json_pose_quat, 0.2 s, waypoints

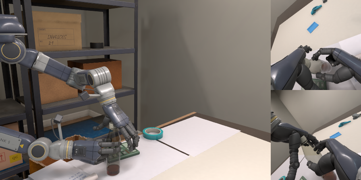R 482 392 116, -2 97 -24, 99 6 16, 39, tips 26 26 123, 23 81 125, 6 78 126, -10 43 56, -22 42 51. L 479 397 126, -22 -7 -97, -93 -28 23, 96, tips 15 37 106, 21 -129 107, 4 -130 108, -13 -131 104, -30 -123 86. Camera 1083 -56 499, -71 67 -24, 68 73 0
{"right": {"position": [0.482, 0.392, 0.116], "rotation": [0.402, -0.505, -0.606, -0.465], "gripper": 0.039, "thumb": [0.026, 0.026, 0.123], "index": [0.023, 0.081, 0.125], "middle": [0.006, 0.078, 0.126], "ring": [-0.010, 0.043, 0.056], "little": [-0.022, 0.042, 0.051]}, "left": {"position": [0.479, 0.397, 0.126], "rotation": [0.095, 0.796, -0.593, -0.067], "gripper": 0.096, "thumb": [0.015, 0.037, 0.106], "index": [0.021, -0.129, 0.107], "middle": [0.004, -0.130, 0.108], "ring": [-0.013, -0.131, 0.104], "little": [-0.030, -0.123, 0.086]}}

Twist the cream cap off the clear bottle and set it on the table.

{"right": {"position": [0.480, 0.390, 0.101], "rotation": [0.403, -0.514, -0.607, -0.452], "gripper": 0.024, "thumb": [0.023, 0.074, 0.096], "index": [0.021, 0.046, 0.115], "middle": [0.005, 0.049, 0.114]}, "left": {"position": [0.475, 0.397, 0.104], "rotation": [0.113, 0.817, -0.560, -0.078], "thumb": [0.015, 0.036, 0.106], "index": [0.021, -0.129, 0.108], "middle": [0.004, -0.131, 0.108], "ring": [-0.012, -0.130, 0.105], "little": [-0.031, -0.125, 0.084]}}
